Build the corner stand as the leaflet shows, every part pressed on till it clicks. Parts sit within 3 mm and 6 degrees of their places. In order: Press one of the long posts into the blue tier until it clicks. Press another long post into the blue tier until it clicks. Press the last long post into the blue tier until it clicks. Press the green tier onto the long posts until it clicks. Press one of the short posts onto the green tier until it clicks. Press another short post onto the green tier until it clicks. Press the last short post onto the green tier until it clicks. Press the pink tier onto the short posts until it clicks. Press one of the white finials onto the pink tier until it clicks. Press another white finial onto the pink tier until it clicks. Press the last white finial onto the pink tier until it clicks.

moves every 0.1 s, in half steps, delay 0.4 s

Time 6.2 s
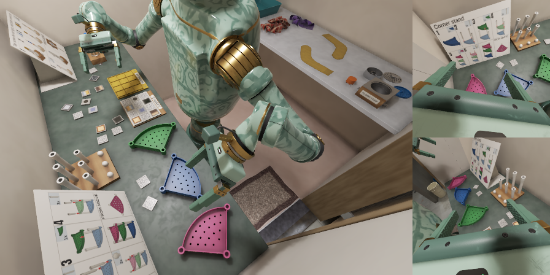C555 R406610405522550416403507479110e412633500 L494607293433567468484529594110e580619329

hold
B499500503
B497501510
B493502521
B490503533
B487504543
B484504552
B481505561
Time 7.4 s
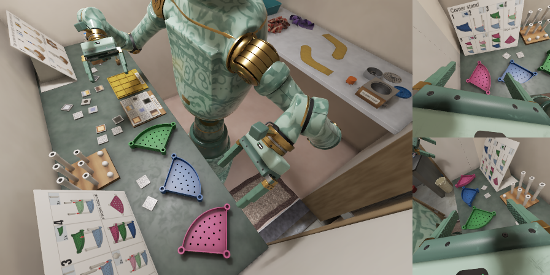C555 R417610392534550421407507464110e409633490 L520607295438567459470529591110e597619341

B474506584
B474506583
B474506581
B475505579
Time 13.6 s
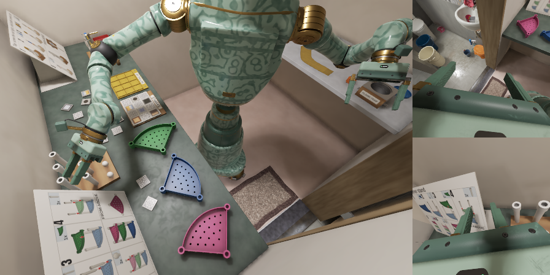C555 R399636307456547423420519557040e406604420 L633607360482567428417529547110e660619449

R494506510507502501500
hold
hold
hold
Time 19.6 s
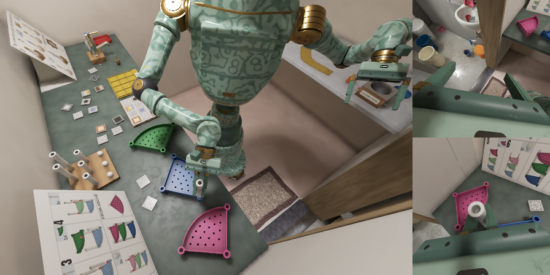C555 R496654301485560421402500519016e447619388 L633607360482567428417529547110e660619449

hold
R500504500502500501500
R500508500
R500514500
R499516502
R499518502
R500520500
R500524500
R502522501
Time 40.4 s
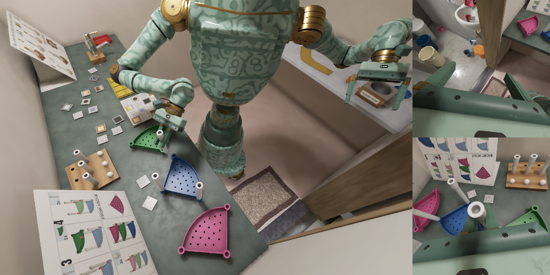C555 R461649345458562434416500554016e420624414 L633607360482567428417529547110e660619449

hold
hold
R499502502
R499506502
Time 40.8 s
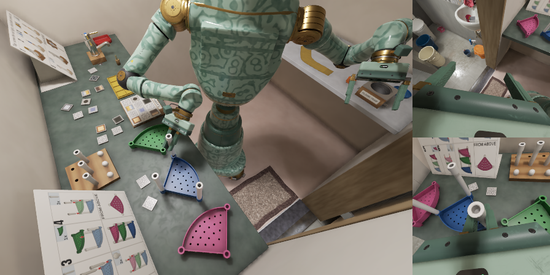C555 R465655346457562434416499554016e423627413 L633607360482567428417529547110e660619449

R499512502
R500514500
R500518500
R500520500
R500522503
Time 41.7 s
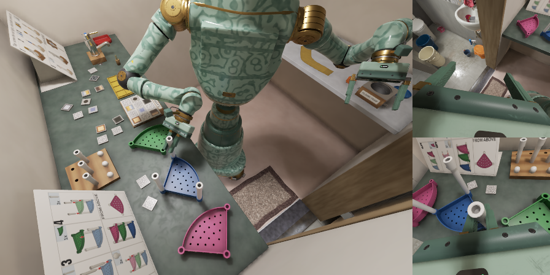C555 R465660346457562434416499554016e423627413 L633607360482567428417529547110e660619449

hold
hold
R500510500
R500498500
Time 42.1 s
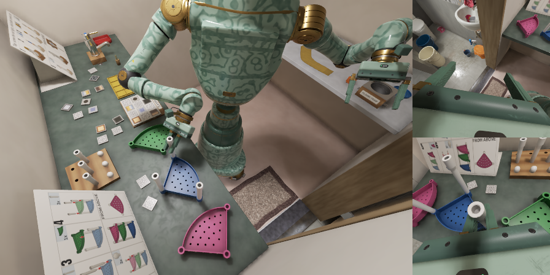C555 R465660346456560433416499554016e424628413 L634607360482567428417529547110e659619449

R498494499
R499494502500500500523
hold
hold
hold
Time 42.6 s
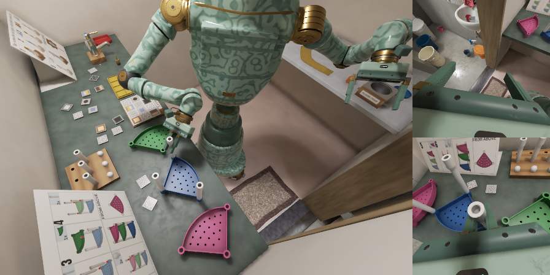C555 R465660346457561434416499554016e424628413 L633607360482567428417529547110e660619449

R500494500
R504472501
R504444501
R490422494501494498500
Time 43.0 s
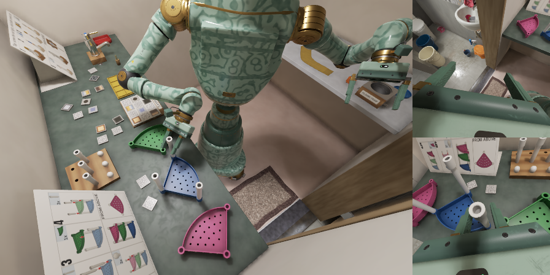C555 R465659346457561434416499554039e424628413 L633607360482567428417529547110e660619449

R467414480501488498500
R439422467503484500500
R420438465504484498500
R408462473512496492500
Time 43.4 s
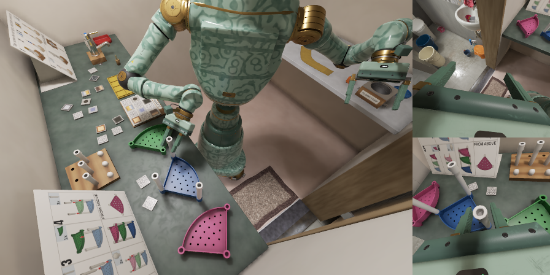C555 R466654346457561434416499554039e424628413 L633607360482567428417529547110e660619449

R408486488520510485500
R420518514528524482500
R438544540531530482496
R451560566528524485500
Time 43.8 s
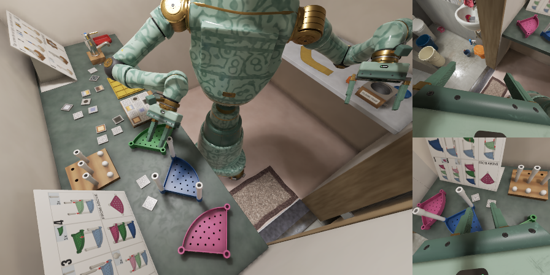C555 R455638340464563431411499546039e413614415 L633607360482567428417529547110e660619449

R459566583522514487500
R466566594516506490500
R472564596512498492500
R475562596511494493500
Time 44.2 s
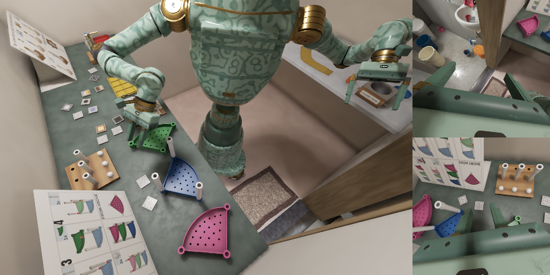C555 R438640343465578448418501557038e406606421 L633607360482567428417529547110e660619449

R476560594508494494500
R478554586507494495500
R484544570505494497500
R491526542504496498500
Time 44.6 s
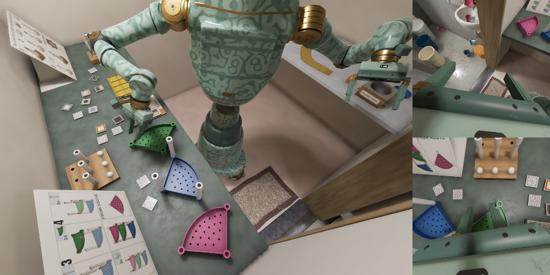C555 R431654361469587460421500562035e400602436 L633607360482567428417529547110e660619449

hold
hold
hold
R497518497
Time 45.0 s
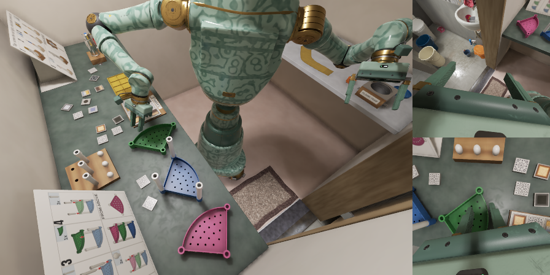C555 R426665378474589463419500558035e396593450 L633607360482567428417529547110e660619449

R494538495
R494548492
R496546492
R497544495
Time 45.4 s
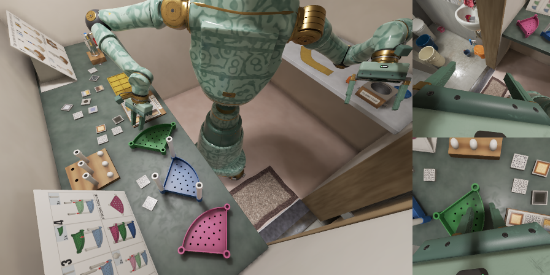C555 R426667380474590464418500558035e396592451 L633607360482567428417529547110e660619449

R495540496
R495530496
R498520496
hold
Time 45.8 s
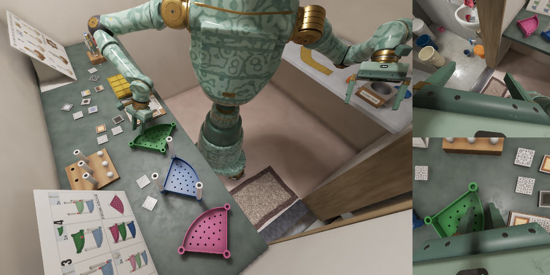C555 R425675378474590464418500558035e397597449 L633607360482567428417529547110e660619449

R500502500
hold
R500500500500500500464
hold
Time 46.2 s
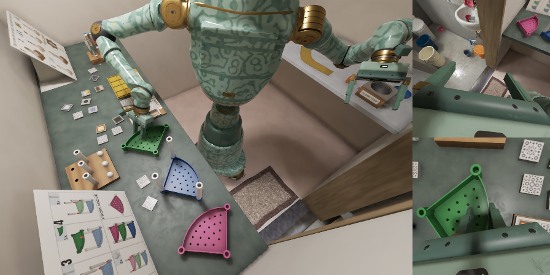C555 R424682377474590464418500558036e398601448 L633607360482567428417529547110e660619449

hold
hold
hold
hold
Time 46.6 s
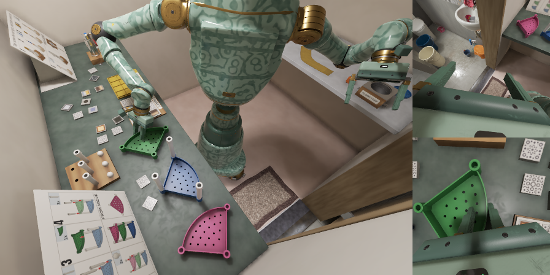C555 R424682377474590464418499558015e398601448 L633607360482567428417529547110e660619449

R500476500
R500450500
R500420497500504500500
R497402495501506498500
R495392488500512500500
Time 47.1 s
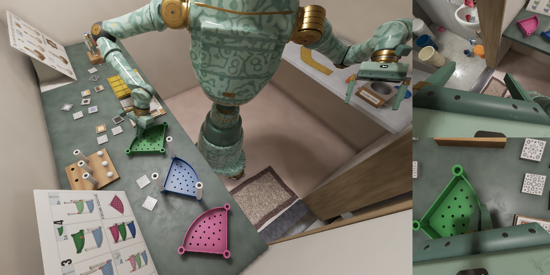C555 R424682377474590464418500558003e398601448 L633607360482567428417529547110e660619449

R496390483500518500500
R503392474500526500500
R510396466500536500500
R523406457500546500500e514532408
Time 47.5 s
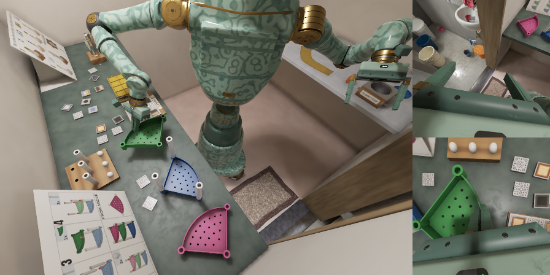C555 R424665377474590465420500560003e397594450 L633607360482567428417529547110e660619449

R537416450500552500500e526526378
R552432441500554500500e537504359
R563450438500554500500e547468357
R573470438499556502500e558438361
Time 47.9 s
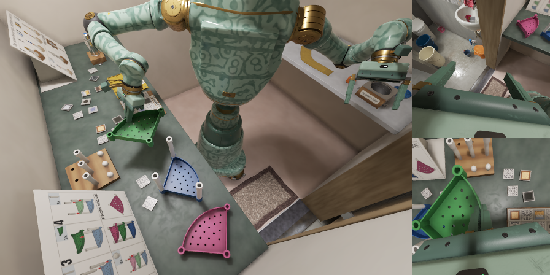C555 R425643372467590471435500576003e397592445 L633607360482567428417529547110e660619449

R578482440499558502500e568422375
R585492446499558502500e578422388
R589496449498558499500
R592496455498558499500
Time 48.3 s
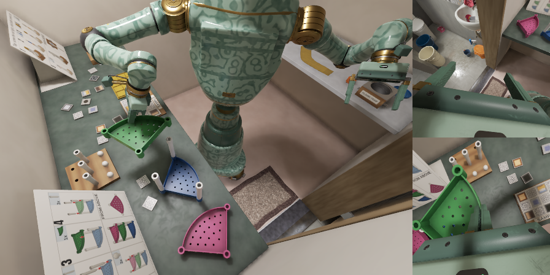C555 R436631360459590486468500595003e403593418 L633607360482567428417529547110e660619449

R596496460498558499500
R596500466497556500500
R597502471497556500500
R592504478498556499500
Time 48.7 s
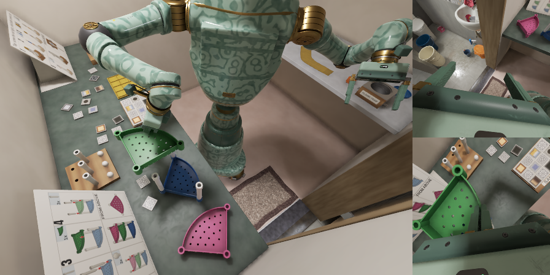C555 R454629348457590505510499599003e420577394 L633607360482567428417529547110e660619449

R584506484498556499500
R569512492498548499500e561506480
R552518497498538499500e540522486
R528528500498524499500
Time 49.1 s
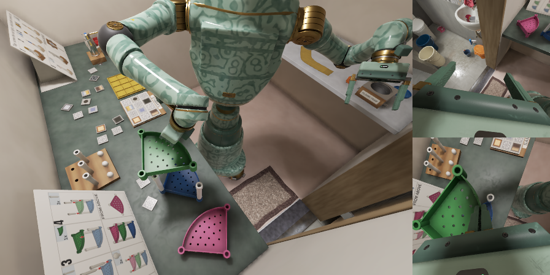C555 R474629341462590522550500587003e441570380 L633607360482567428417529547110e660619449

R512534502
R502524501
R500508500500500500500
hold
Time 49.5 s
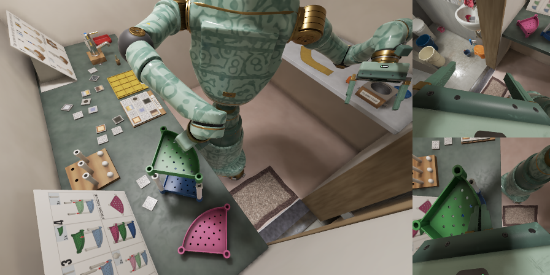C555 R488632339472590532575500567003e455571375 L634607360482567428417529547110e660619449

hold
R499506502499500502500
R502512501
R502514501
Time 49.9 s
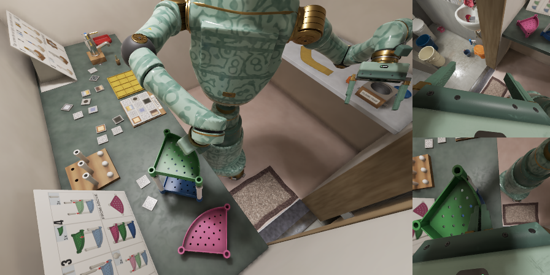C555 R488636339473590533576500565003e456574374 L633607360482567428417529547110e660619449

R500514500
R499516502
R499516502
R500510500
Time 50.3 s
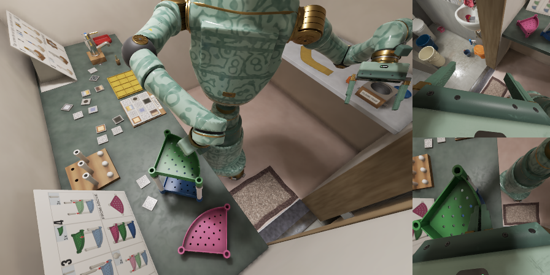C555 R488638339472590533576500565003e456575374 L633607360482567428417529547110e660619449

hold
hold
hold
R499500502500500500517
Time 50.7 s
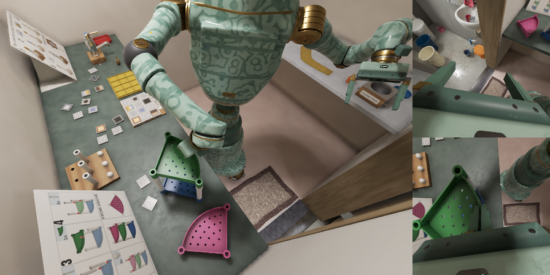C555 R488642339472590533576500565003e456578374 L633607360482567428417529547110e660619449

hold
hold
hold
R498486499
R497460497
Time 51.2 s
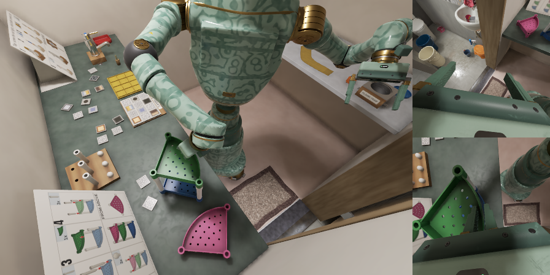C555 R488642339472590533576500565020e457578374 L633607360482567428417529547110e660619449

R483454483
R461470460
R444496443
R438512437
R452526452499500502500
